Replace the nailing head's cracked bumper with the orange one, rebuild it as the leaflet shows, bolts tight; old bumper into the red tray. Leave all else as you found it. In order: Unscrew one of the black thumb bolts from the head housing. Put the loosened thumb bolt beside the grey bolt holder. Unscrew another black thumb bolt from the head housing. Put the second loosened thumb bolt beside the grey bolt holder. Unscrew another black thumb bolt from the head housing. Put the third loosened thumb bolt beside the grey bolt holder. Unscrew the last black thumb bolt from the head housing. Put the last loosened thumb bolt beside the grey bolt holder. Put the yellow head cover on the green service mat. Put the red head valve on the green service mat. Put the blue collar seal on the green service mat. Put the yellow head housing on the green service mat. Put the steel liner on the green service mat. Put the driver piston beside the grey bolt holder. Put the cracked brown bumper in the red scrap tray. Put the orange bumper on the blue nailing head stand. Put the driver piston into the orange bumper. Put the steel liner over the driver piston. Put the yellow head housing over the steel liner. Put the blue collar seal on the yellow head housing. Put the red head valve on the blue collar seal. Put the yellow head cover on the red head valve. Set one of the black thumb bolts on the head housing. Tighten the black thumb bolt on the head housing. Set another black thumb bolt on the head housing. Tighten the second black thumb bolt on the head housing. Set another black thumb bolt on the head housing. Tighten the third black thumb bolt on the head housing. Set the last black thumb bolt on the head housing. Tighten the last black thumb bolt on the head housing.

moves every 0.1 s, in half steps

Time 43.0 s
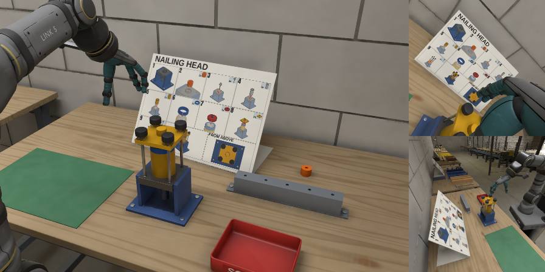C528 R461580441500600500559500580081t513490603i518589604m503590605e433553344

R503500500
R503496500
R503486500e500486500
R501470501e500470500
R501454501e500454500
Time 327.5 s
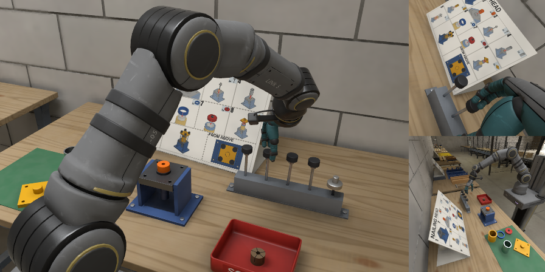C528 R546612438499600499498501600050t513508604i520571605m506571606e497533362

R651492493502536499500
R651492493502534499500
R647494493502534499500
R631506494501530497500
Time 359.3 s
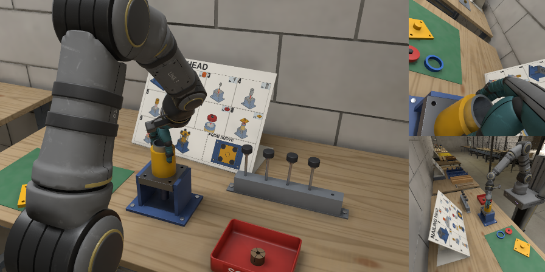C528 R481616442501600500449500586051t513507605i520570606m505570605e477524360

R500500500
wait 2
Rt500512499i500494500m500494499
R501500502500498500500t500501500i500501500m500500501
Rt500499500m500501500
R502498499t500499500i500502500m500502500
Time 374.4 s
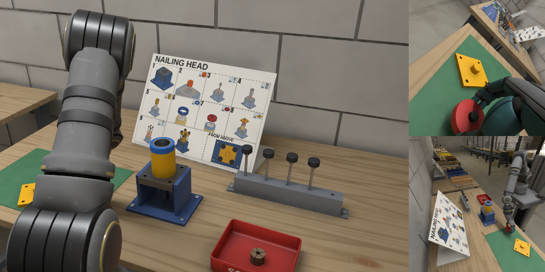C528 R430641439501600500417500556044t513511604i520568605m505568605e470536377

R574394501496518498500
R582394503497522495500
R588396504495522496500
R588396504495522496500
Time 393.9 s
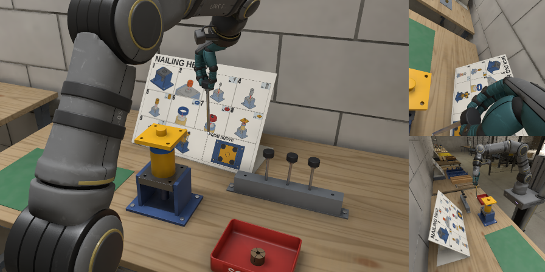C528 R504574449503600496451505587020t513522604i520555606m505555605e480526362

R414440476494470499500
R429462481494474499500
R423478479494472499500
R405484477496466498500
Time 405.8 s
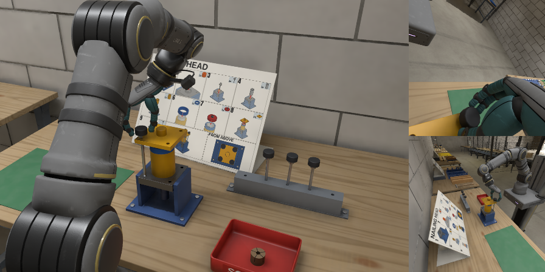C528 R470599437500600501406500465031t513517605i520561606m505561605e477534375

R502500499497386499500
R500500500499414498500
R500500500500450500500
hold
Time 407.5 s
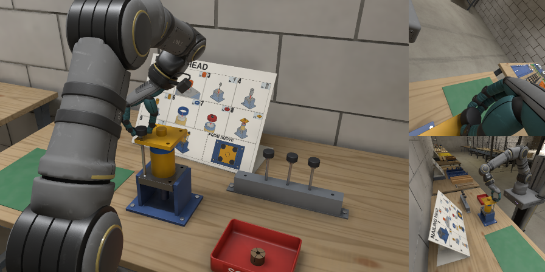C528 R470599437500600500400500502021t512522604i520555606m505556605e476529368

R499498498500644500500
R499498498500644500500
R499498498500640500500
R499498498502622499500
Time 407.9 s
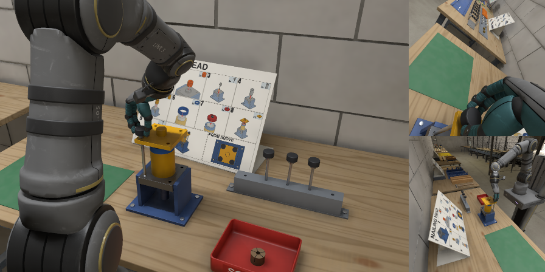C528 R470599437500600499436501577020t511522604i521555605m505555605e471520350

R499498498502600499500
R500500500502584499500
R500500500500576500500
R498500501500572500500
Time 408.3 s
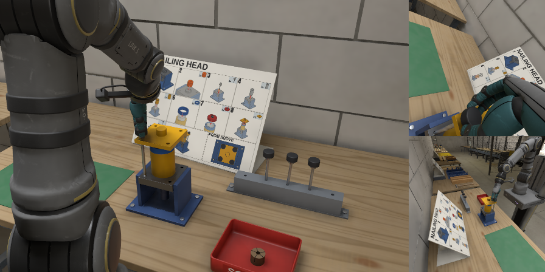C528 R470599437500600500488500599020t511523604i521555606m505556605e468517341

R498500501500570500500
R498500501499570498500t505517495m500492497
R498500501499574498500
R498500501500590496500
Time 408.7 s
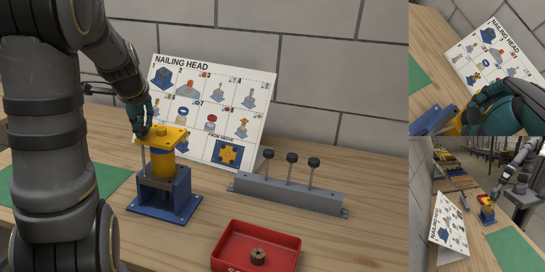C528 R470599437498600499530501595020t511523604i521555606m505556605e467517341

R499498503500606496500
R499498503500624496500
R500498504501634497500
R500498504500642496500
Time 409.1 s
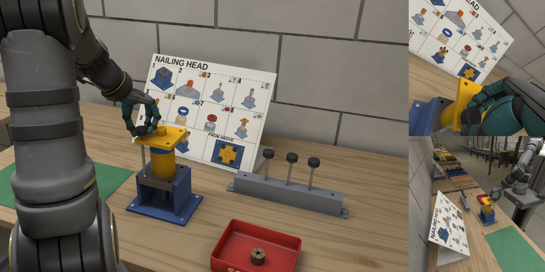C528 R470599437498600500584501554020t512523604i521556606m505556605e463519350

R500498504498644497500
R500498504498646497500t505517495
R502498503499644498500
R501498502499628498500
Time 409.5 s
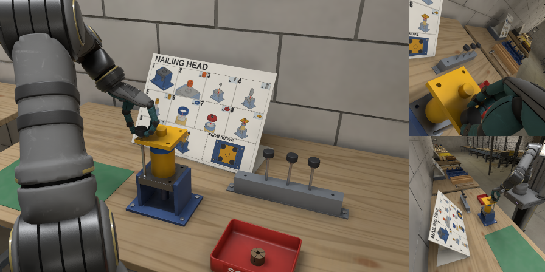C528 R470599437499600501596501471020t512523604i521556606m505556605e457529368

R501498502497608499500
R501498502497570499500
R502498503497536499500
hold
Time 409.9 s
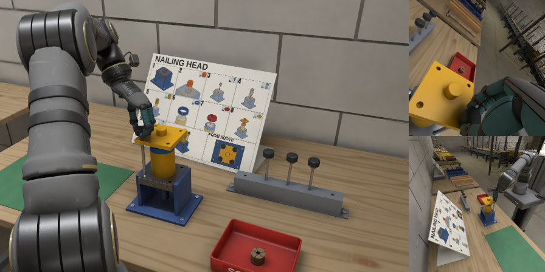C528 R470599437500600500570500428020t512523604i521556606m505556605e456537377

hold
R501498502500500500500
Rt505516495i497489497
hold
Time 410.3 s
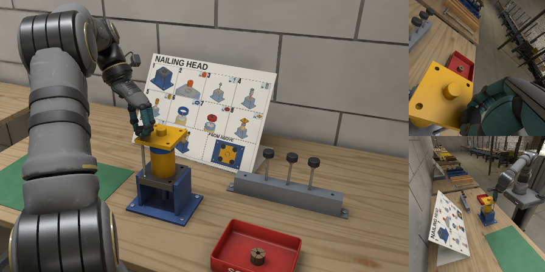C528 R470599437500600500569500427020t513523604i520556606m505556605e456537377

Rt504514496i498490497m500493498
R502498503500488500500t501506499i500496499m500497499
R502498503500472500500t499500500i501500500m500501500
R501498502500438500500t499499500i501501500m500501500
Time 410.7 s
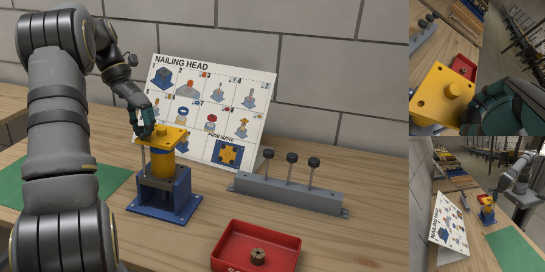C528 R470599437500600501575501434023t513522605i521557606m505557605e456536376

R503498501499402498500t500498500i500501500m500502500
R502498499499376498500t500498500i500502500m500502500
R502498499499364498500t500496500i500504500m500504500
R500498500500362500500t500496500m500503500
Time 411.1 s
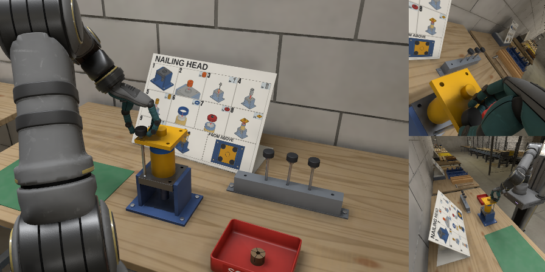C528 R470599437500600500600500499029t513519605i521560606m505561605e457527364

R502498499500360500500m500501500
R502498499500362500500t500499500i499501500
R502498499500362500500m501500500
R502498499500378500500
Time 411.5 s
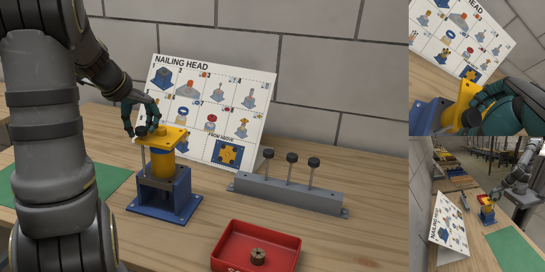C528 R470599437500600499568501573032t513517605i520562606m505561605e463519348

R502498499501394502500i500499499
R503500501501410502500
R504498502501418502500
R504498502503424501500
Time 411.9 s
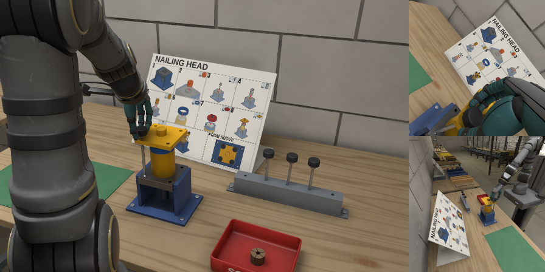C528 R469599436500600499520501598031t513517605i520561605m506561605e467517341

R504498502503428501500
R504498502502428499500
R504498502500420500500
R502498503500406500500
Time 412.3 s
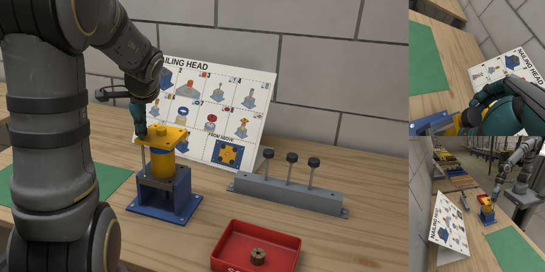C528 R470599436501600499476501597031t513517605i520561605m506561605e468517342

R500498504501394502500
R500498504502380503500
R499498503502370503500
R500500500501364502500
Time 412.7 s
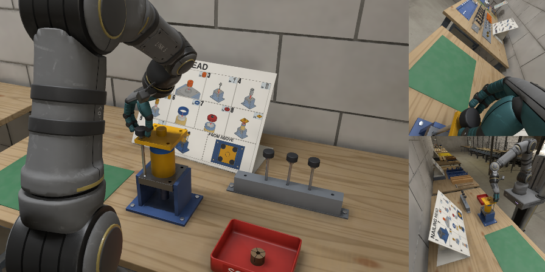C528 R470599437500600500418500558031t513517605i520561605m506561605e472521353

R502500499500362500500e524554603
R503500498498362501500
R502500499498360501500
R502502499498362501500
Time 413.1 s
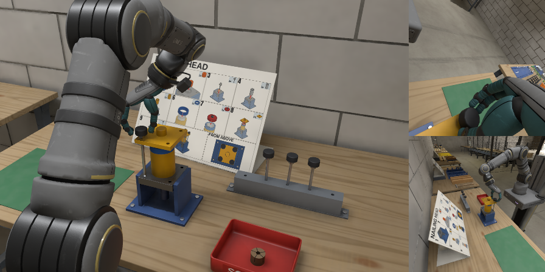C528 R470599437500600501402500479031t513517605i520561605m506561605e476531370

R502502499499366498500
R502502499499382498500
R502500499499406498500
R502500499499442498500
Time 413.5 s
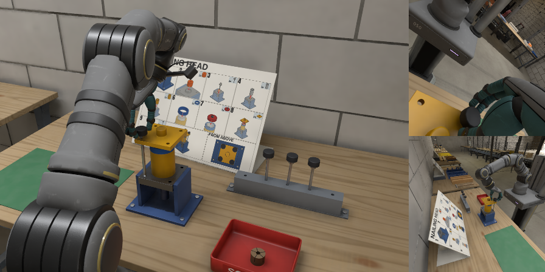C528 R470599437500600500437500423031t513517605i520561605m506561605e475542382

hold
hold
hold
Rt500501500m500499500
R502498499500502500500t500506500i500496500m500495500
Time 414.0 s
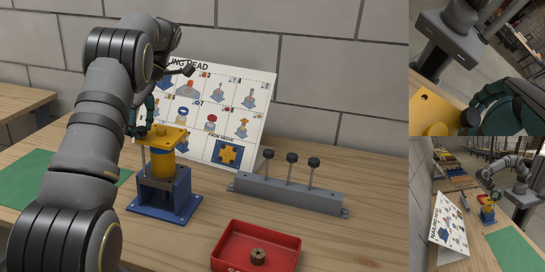C528 R470599437500600500442500419030t513518605i520561605m506561605e475543383

R502498499500504500500
R502498499500508500500t500505500i500496500m500494500
R502500499500516500500t500500499i500496501m500494500
R500500500500538500500t500501499i499500500m500499499
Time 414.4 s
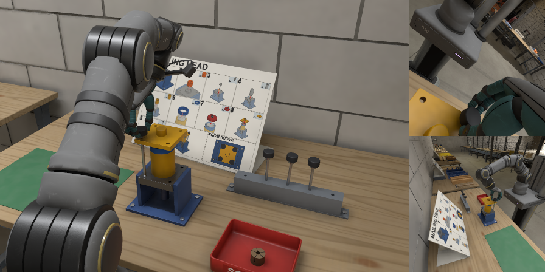C528 R470599437500600500437500422023t512520605i521557606m506556606e475543383

R501500502501564502500t501508498i499498499m500497498
R503500501501596502500t502515496i499496498m499495497
R502498499501622502500t502518495i499493498m499493497e504434434
R501498497500638500500
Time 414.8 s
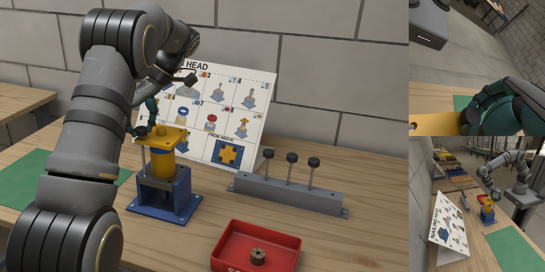C528 R470599437500600500405500469021t512523604i520557605m505555605e477536376

R499498498500644500500t503516496
R499498498500644500500m500494498
R499498498501644502500
R499498498501646502500
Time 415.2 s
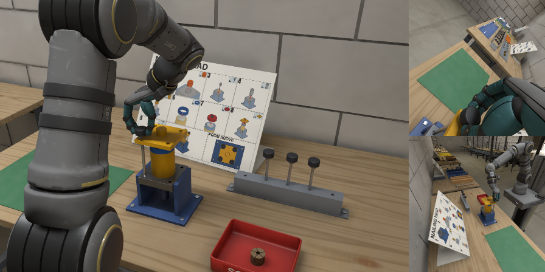C528 R470599437501600500415501552020t511522604i520556605m505555604e474524359

R499498498501642502500
R499498498500624500500
R497498499500602500500
R497498499502584499500
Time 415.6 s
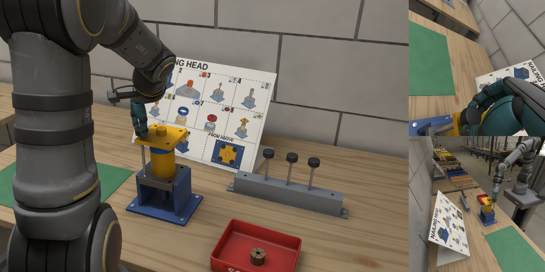C528 R470599437500600499471501596020t511523604i520556605m505555605e469518345

R498498501502578499500
R498498501502574499500
R497498502500572500500
R497500502502570499500
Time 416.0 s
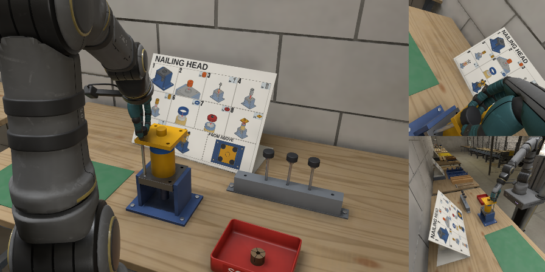C528 R470599437500600499510501600020t511523604i520557605m505555605e467517340

R497500502502574499500
R498498504502590499500t505515496i499492498
R498498504501606497500
R499498506501624497500
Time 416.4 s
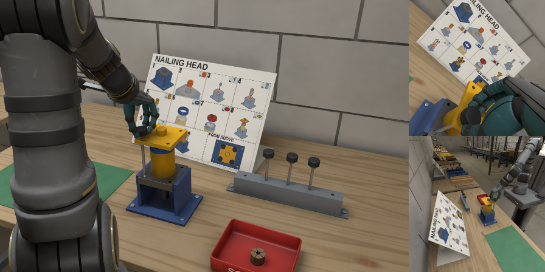C528 R470599436499600499564501577020t511523604i520557605m505555605e465518343

R500498504501636497500
R500498504501642497500
R500498504501644497500e452550603
R500498504499644498500
